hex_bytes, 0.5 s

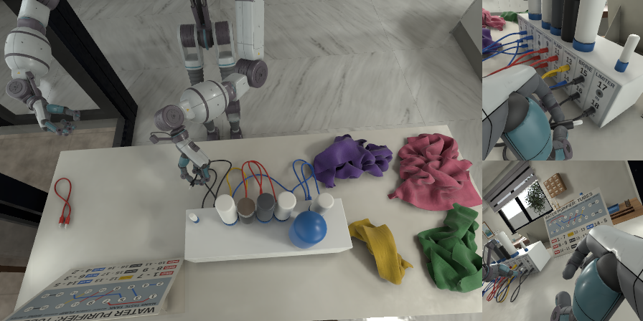R -672 788 547, 90 42 -4, 4 -17 -98, 11, tips 24 36 133, 26 80 136, 9 54 93. L -221 879 331, -19 81 -56, -96 -3 28, 0, tips 24 -44 133, 27 -71 135, 9 -56 78. Base. Camera 970, -5 90 43, 100 5 0

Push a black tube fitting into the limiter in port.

800800800800800800E7880080080080080080080080080085A6AD867A2476E4F0FFF800800800800800800800800800800800800
